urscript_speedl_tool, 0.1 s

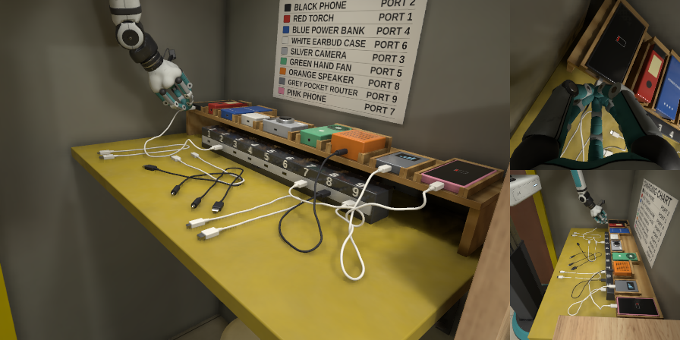R -201 187 1077, 48 77 41, 41 22 -89, 7, tips 0 -13 146, 8 -3 144, 5 9 145, -3 10 145, -8 -4 145. Base. Camera 300, 2 34 94, 100 -5 0

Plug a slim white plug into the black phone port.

speedl(in_tool([0.008, -0.002, 0.002, 0.00, 0.00, 0.00]), a=5)
rq_move(255)
set_thumb([0.000, 0.000, 0.000])
set_index([0.000, 0.000, 0.000])
set_middle([0.000, 0.000, 0.000])
set_ring([0.000, 0.000, 0.000])
set_little([0.000, 0.000, 0.000])
set_base([0.000, 0.000, 0.00])
